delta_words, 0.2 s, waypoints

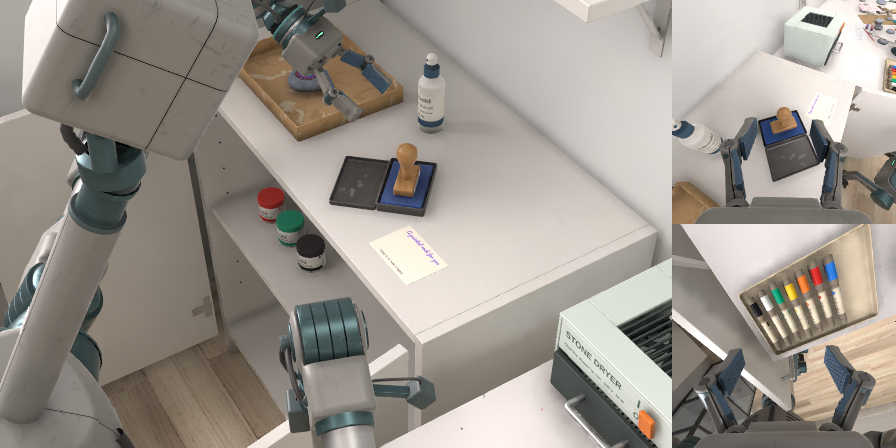R -42 989 683, 0 100 0, 11 0 -99, 96. L 7 897 1246, 71 53 -46, -56 2 -83, 67. Base. Camera 1848, -3 67 74, 100 4 0

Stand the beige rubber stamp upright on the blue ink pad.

done
